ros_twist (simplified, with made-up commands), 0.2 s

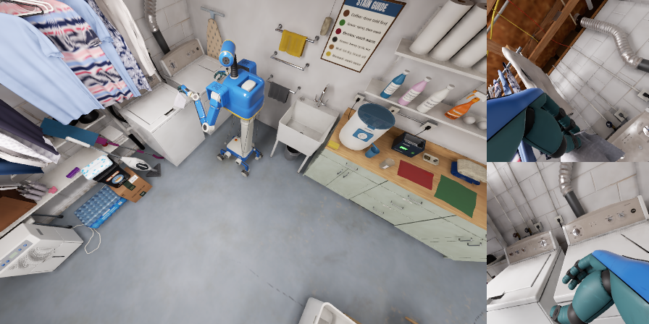R 513 -222 1101, 19 88 -45, 98 -21 -1, 40, tips 15 19 124, 21 74 125, 4 74 125. L 572 270 1221, 89 16 -42, -42 -3 -91, 0, tips 14 -31 125, 22 -45 124, 3 -46 126. Base. Camera -819 1081 2350, 27 -39 -88, -81 -59 1

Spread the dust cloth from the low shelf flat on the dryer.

right_twist: {linear: {x: 0.042, y: 0.047, z: -0.004}, angular: {x: 0.10, y: -0.03, z: 0.13}}
right_gripper: {position: 0.040}
right_thumb: {thumb_x: 0.000, thumb_y: 0.000, thumb_z: 0.000}
right_index: {index_x: 0.000, index_y: 0.000, index_z: 0.000}
right_middle: {middle_x: 0.000, middle_y: 0.000, middle_z: 0.000}
left_twist: {linear: {x: 0.027, y: -0.225, z: -0.009}, angular: {x: -0.06, y: 0.67, z: -0.16}}
left_gripper: {position: 0.000}
left_thumb: {thumb_x: 0.000, thumb_y: 0.000, thumb_z: 0.000}
left_index: {index_x: 0.000, index_y: 0.000, index_z: 0.000}
left_middle: {middle_x: 0.000, middle_y: 0.000, middle_z: 0.000}
cmd_vel: {linear: {x: 0.000, y: 0.000}, angular: {z: 0.00}}
